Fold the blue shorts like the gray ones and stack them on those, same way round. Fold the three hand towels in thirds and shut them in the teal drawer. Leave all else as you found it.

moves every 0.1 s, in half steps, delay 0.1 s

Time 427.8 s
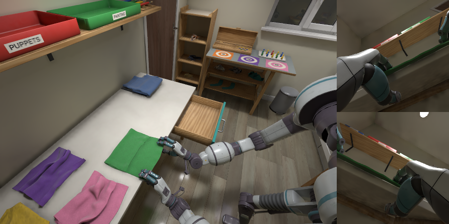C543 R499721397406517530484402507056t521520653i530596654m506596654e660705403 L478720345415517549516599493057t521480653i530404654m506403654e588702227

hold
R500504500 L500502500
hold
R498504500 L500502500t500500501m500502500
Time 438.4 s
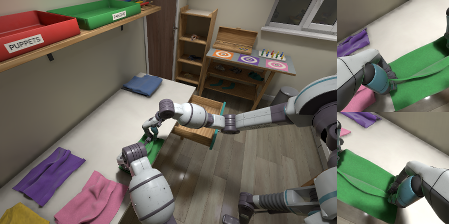C543 R486703401515597482411521540000t520544654i531563654m506563653e608684416 L463702350523597501589479460002t520451653i531435656m506421651e533672244

hold
R499502502500500498500 L498502500
R491502504499500496500 L490500502499500496500
R484502508496500493500 L483500506499500494500
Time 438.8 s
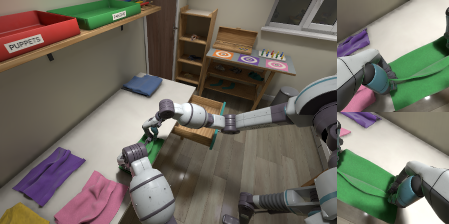C543 R486704401515597482411521540000t520544654i531563654m506563653e608684416 L463703350523597501589479460002t520451653i531435656m506421651e533672244

R478504512496500491500 L477502508498500492500
R476504512496500491500 L477504508496500491500
R478504512496500491500 L477502508496500491500
R480502509496500493500 L479500507496500493500
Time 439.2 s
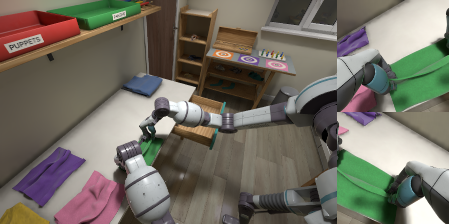C543 R482704403522595479412528539000t520544654i531563654m506563653e600680415 L459703351530596499588472461002t519451653i531435656m506421651e529669250

R489502505499500496500
R497500503 L496500501
hold
hold
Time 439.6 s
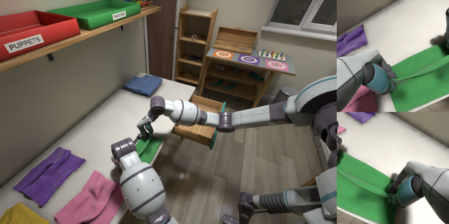C543 R480705404524595478413531539000t520544654i531563654m506563653e598678415 L457703352532595497587470461002t519451653i531435656m506421651e528668252

hold
R498500500t506541482i498477489m501490495 Lt506464483
R498498500500500502500t505532488i498484493m500494497e502496508 L498500500500500502500t505474489i498519491m500502501
R499496502t503513496i499499498m500503500 L498500500t503493497i499502497m500504502
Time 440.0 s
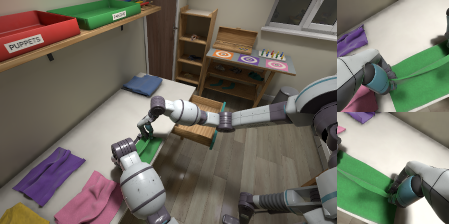C543 R480704404524595478413531539000t519544654i530563654m506563653e598678415 L457703352532595498587470461002t519451653i530435656m506421651e528668252

R497496505500500502500t502506499i500503500m499504501 L496500501500500502500t503504500i500495499m499507503
R493498504501500504500t502502499i501507500m500508501 L492500502501500504500t504511501i503492498m499502502
R489500505501500506500t503503499i501504500m500504501 L487498505503500505500t504509502i502495499m500503501
R483500506502500508500t503500499i500506500m500506501 L484498508504500507500t502509501i501493500m500498500
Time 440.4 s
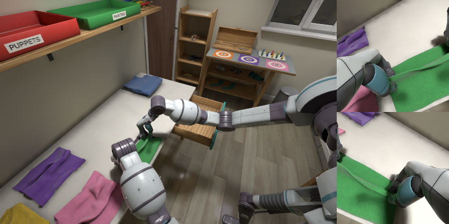C543 R478704405521596479412528539004t520545654i530570655m506570655e599678416 L455703352529596499588473461011t521457653i530427654m506426654e528668252

R479498507502500508500t502501499i500503500m500502500 L480498509504500507500t500503500i500498500
R476498510504500507500t501496499i500506499m500504499 L476500512504500507500t499504500i499496500m500495500
R472500511504500507500t501497500i500502500m500500499 L472500511504500507500t499500500i499499500m500498500
R470502512504500507500t500494500i500503500m500504500 L470502514502500508500t500503500i500496500m500496500e492490508
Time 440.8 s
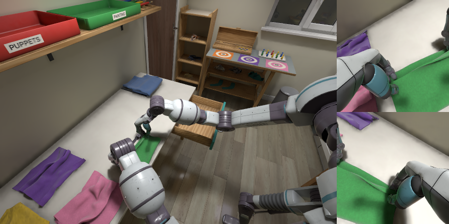C543 R474704407517597481411523539009t522544653i530575654m506573654e598677416 L451703355525597501589478460018t521461653i530423654m506423654e528668253

R469502514502500508500 L469500514502500508500t500501500i500499500m500498500
R465498517502500508500t499494500i500504500m500506500 L467500517504500507500t500505500i500496500m500495500
R465498517504500507500t499498500i500501500m500502500 L465498515504500507500t500502500i500499500m500499500
R468494512504500507500t499496500i500504500m500504500 L469494514504500507500t500505500i500496500m500496500
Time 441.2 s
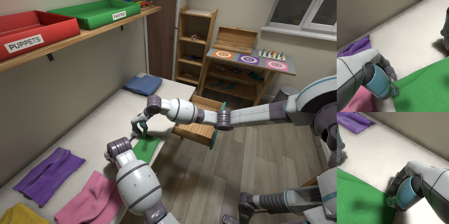C543 R467704410512598483410518539019t522538653i530578654m506578654e595675416 L444703358520598503590483460024t521464653i530420654m506419654e526666256

R475494508504500507500t500498500i500502500m500502500 L476492510504500507500t500501500i500499500m500499500
R487486505505500513500t500495500i500505500m500505500 L489490505505500513500t500504500i500495500m500496500
R500482500506500517500t500498500i500502500m500502500 L498482500506500517500t500501500i500499500m500499500
R508474498507502521500t500495500i500504500m500504500 L505474497509498518500t500504500i500496500m500496500
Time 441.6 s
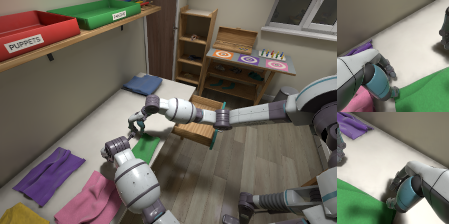C543 R462702412506599486409511540027t521534653i530582654m506582654e593674415 L439701360513599506591490459031t521467653i530416654m506416654e525665258

R507466496507502521500t500498500i500502500m500502500 L507464496509498520500t500501500i500499500m500499500
R510462498509500518500t500495500i500505500m500505500 L509460496509500520500t500505500i500496500m500496500
R507460496508500516500t500493500i500507500m500507500 L509460496509500518500t500507500i500493500m500493500
R505474497505500511500t500490500i500510500m500510500 L506472499505500511500t500510500i500490500m500490500
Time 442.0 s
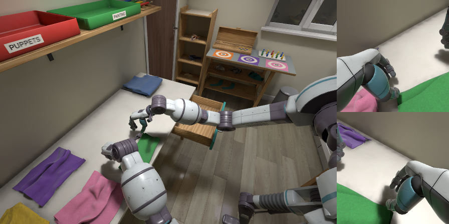C543 R463694411490599493409494540037t521529653i530587655m505587654e600678417 L440692359497599513591508460040t521472653i530412654m506412654e529669249

Rt500491500i500509500m500509500 Lt500508500m500492500
R500500502
hold
hold
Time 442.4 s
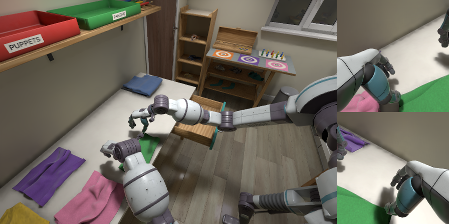C543 R463692411488599494409491540054t521521653i530596655m505596654e601679418 L441691359495599513591510460055t521480653i530404654m506404655e529669249

hold
Le491488490
Le480470476
Le474458470
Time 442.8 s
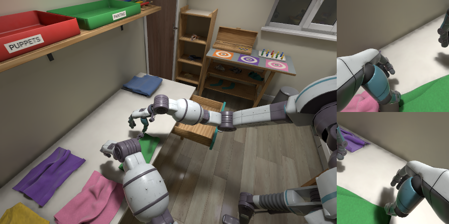C543 R463692411488599494409492540055t521520653i530596655m505596654e601679418 L441691359495599513591510460055t521480653i530404654m506404655e527666247

Le474454470
Le474452472
Re502496508 Le475456475
Re503484528
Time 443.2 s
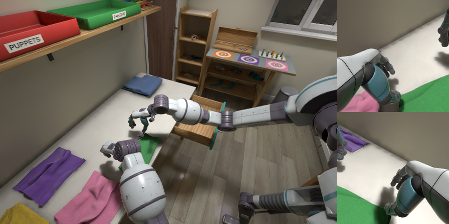C543 R463692411488599494409492540055t521520653i530596655m505596654e601679418 L440691359495599513591510460055t521480653i530404654m506404655e523659242

R500500500e504472547
Re503464553
Re505460552 L500500500
Re503458551
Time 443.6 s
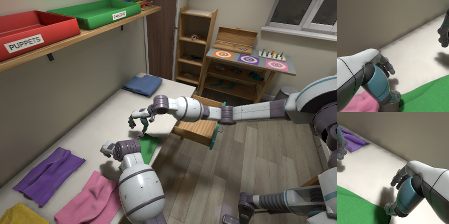C543 R463692411488599494409491540055t521520653i530596655m505596654e602672428 L440691359496599513591509460055t521480653i530404654m506404655e521656241

R507496496502500508500e519478541 L509496496504500507500
R522492488507500519500e544510526 L522490490509500518500
R535486483511500528500 L535486485513500528500
R542484479512500532500 L543484483514500531500e540528438
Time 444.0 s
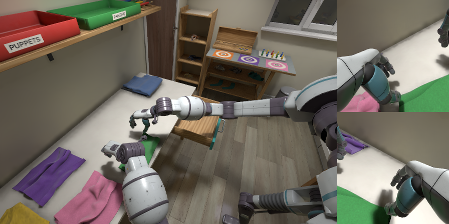C543 R466690410477597499411479540055t521520653i530596655m505596654e609671434 L444689358485597518589522461055t521480653i530404654m506404655e525659234

R546492478512500532500 L547492482514500531500e545532441
R546498478514500531500 L546496480514500531500e552536443
R550502477514500531500 L552504476515500533500e562544445
R556504475515500533500 L558504475515500535500
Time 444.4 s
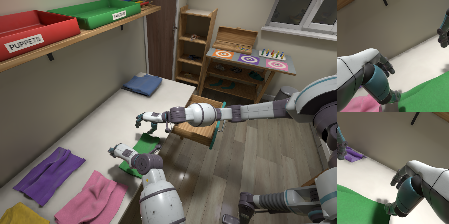C543 R475689405455589508418456536055t521520653i530596655m505596654e625680434 L453687354463589528582545464056t521480653i530404654m506404655e536666222

R563508473515500535500 L565508471515500535500
R569510470516500537500e601556466 L569508470515500535500
R571510470516502537500e603554457 L571512470515500535500
R569512472516502537500e604554447 L571514470518498537500
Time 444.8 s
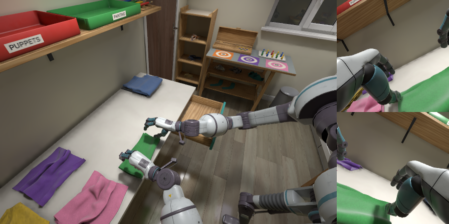C543 R488689399435574517432433530055t521520653i530596655m505596654e645691428 L466688348443574537567567470056t521480653i530404654m506404655e554678212

R569518472515502535500e605552434 L570520468518498537500
R571528472515502533500e606550423 L572530467515500533500e620556478
R567534473515502533500e599544419 L566536469513500534500e607540481
R561544474517502533500e580524449 L559544473515498533500e585530486
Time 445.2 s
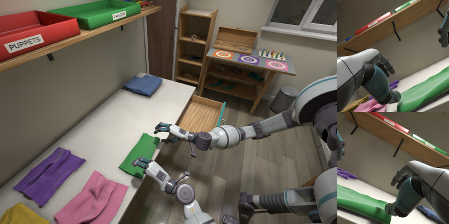C543 R502693394419554524450416523055t521520653i530596655m505596654e666700415 L480692342428553544549584478056t521480653i530404654m506404655e577689207

R546546480514502530500e552508478 L546546480514498530500e564522494
R532544488510502524500e529502493 L534544487510500524500
R521542493509500520500 L523542492507500519500
R519542493509500518500 L519542493506500517500
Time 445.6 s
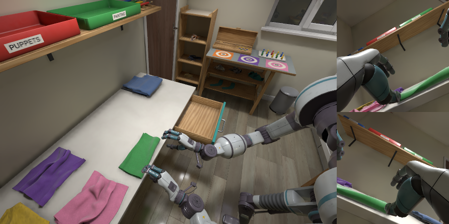C543 R510701390411537528466407515055t521520653i530596655m505596654e674701412 L487700339420536547533593485056t521480653i530404654m506404654e587692205

R513538495509500518500 L515538494509500518500
R509538496508500516500 L509538496509500518500
R503528497505500513500 L504528499505500513500
R500514500 L502514500
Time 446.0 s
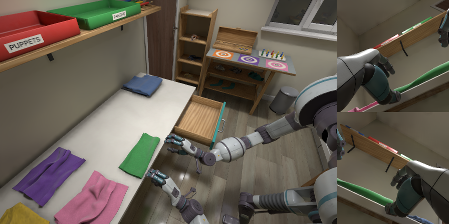C543 R512707389408525529477403510055t521520653i530596655m505596654e673701413 L489707338416524549522597490056t521480653i530404654m506404654e586693208

L500502500
hold
Lm500501500
R492508502t500497500i500502500m500502500 L494506501500500502500t501501500i500499500m500499500
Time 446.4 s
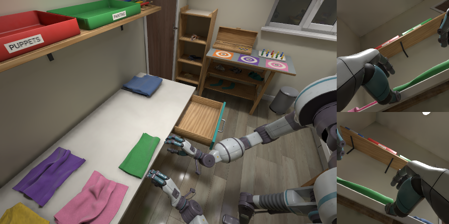C543 R512708389407524529478403510055t521520653i530596655m505596654e672701413 L489707338416524549521597490056t521480653i530404654m506404655e586693208

R481518505500500502500t500499500i499500500m501500500 L484514504503500503500t501500500i500500501m500501500
R469522508503500503500t500496500i500503500m500503500 L477520506503500503500t500502500i500498500m500498500
R466522511503500505500t500500501i499500500m501500500 L473522507501500504500t500501500i500500501m501500500
R464520511t500496500i500504500m500504500 L473520507501500504500t500503500i500497500m500497500
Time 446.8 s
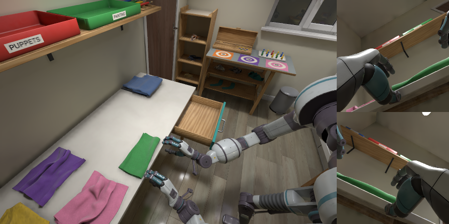C543 R506711391407521529480402508060t521517653i530598655m506598654e666701413 L485710339415520549519598492058t521481653i530403655m506403655e583694211

R466518511501500504500t501500500i500501500m500501500 L473516509501500504500t500500499i500501500m500499500
R461512516t500497500i500504500m500504500 L474512511t500502500i500498500m500498500
R457510519500500502500t501500500i501500500m499500500 L472510511500500502500t501500500i500500499m500501500
R450504523t500496500i500503500m500503500 L470508514t500502501i500498500m500498500
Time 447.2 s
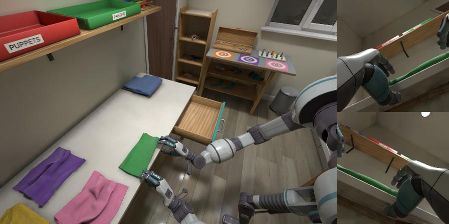C543 R498714394406519530483402508065t521515653i530601655m506601654e657701412 L480713341415518550516598493061t521483653i530402655m506402655e579695216

R448506524500500502500t500499500i500499500m500499500 L469508514500500502500t500500501i500500499m500499500
R452504523t500496500i500503500m500503500 L470506514t500502500i500498500m500498500
R461506518t500501500i500501500m500501500 L476506510t500500499i500499500m500499500
R472510511t500499500i500502500m500502500 L484504508
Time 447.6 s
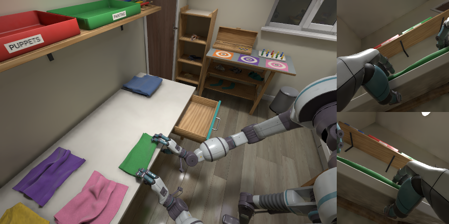C543 R490715398406517530484402507068t521513653i530602655m506602654e650701412 L474714343415517550515599493063t521484654i530401654m506400655e576695220

R483514506t500501500i500499500m500499500 L489506505
R491518504 L493508504
R495518503m500499500 L492506502i500501500m500501500
R497512503t500502500i500499500 L495504503
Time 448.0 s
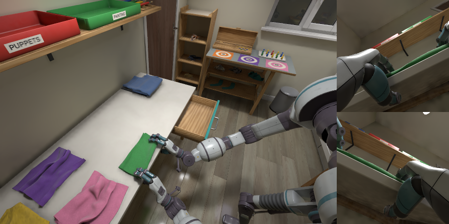C543 R486719399406517530484402507067t521514653i530602655m506602654e645700412 L472716344415517550515599493063t522483653i530400654m506400655e574695222

R500506500t500507500i500496500m500498500 L497506503
R504502499t500502500i500499500m500499500 Lt500499501i500501500m500501500
R506500499t500509500i500494500m500496500 L500504500
R507498496t500499500i500499500m500498500 L500504500t500498500i500501500
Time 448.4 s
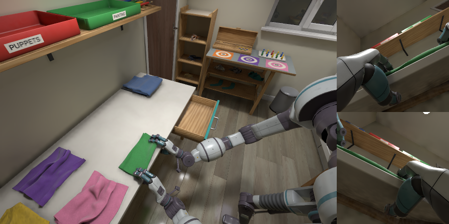C543 R486720399406518530484402508062t522518653i530600655m506601654e645700412 L471716345415517550515599493062t522483653i530401655m506401655e574695223

R511498495t500503500i500497500 L500504500t500492500i500505500m500503500
R515500494t500498500i500499500m500498500 L498504500t500499500i500501500m500501500
R517498494i500499500m500499500 Lt500493499i500505499m500503499
R518498491t500499500 L500502500t500502500i500499500m500501500
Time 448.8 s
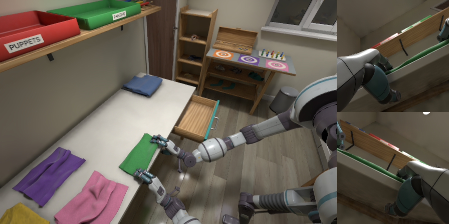C543 R489719398406518530484402508058t522519653i530597655m506598654e648701412 L471717345415517550515599493055t522479653i530404654m506403654e574695224

R522496490t500505500i500497500m500499500 Li500500501
R516496492t500501500i500499500m500498500
R507498496t500504500i500497500 L500502500
Rt500498500i500501500
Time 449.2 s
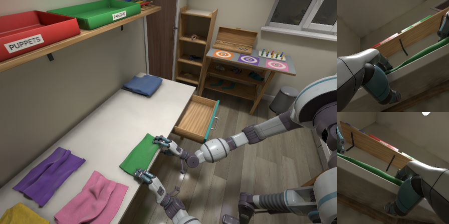C543 R492718396406518530484402508054t522521653i530596655m506597654e651701412 L471717345415517550515599493056t522480653i530403655m506403655e574695224

Li500500499
R500500500i500501500
hold
R500502500 Li500501500
R500504500 L500502500i500501500
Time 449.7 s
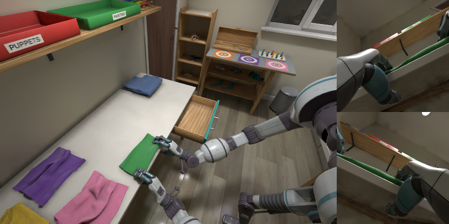C543 R492718396406518530484402508056t521520653i530596655m506597655e651701412 L471718345415517550515599493056t522480653i530403654m506403655e574695224

R500504500 Lm500501500
Li500501500
R500504500
Rm500499500 L500502500
